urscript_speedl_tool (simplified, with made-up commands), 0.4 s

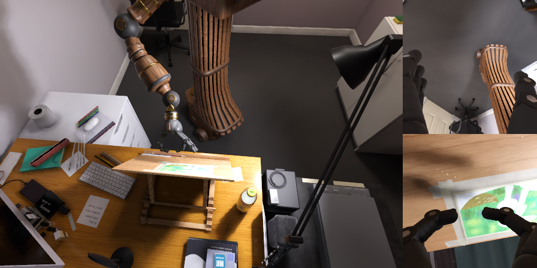R -152 814 404, 1 55 -84, 99 -11 -6, 31, tips 0 -25 129, 23 102 129, 0 24 130, -23 102 129. L 667 448 1034, 0 100 0, -78 0 -63, 126, tips 0 76 145, 23 -74 147, 0 -74 147, -23 -74 147. Camera 1752, -3 85 52, 100 3 0

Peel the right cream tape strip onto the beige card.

right: speedl(in_tool([0.049, -0.059, -0.007, 0.23, 0.06, -0.12]), a=5)
right: rq_move(192)
right: set_thumb([0.000, 0.000, 0.000])
right: set_index([0.000, 0.000, 0.000])
right: set_middle([0.000, 0.000, 0.000])
right: set_ring([0.000, 0.000, 0.000])
left: speedl(in_tool([0.000, 0.000, 0.000, 0.00, 0.00, 0.00]), a=5)
left: rq_move(0)
left: set_thumb([0.000, 0.000, 0.000])
left: set_index([0.000, 0.000, 0.000])
left: set_middle([0.000, 0.000, 0.000])
left: set_ring([0.000, 0.000, 0.000])
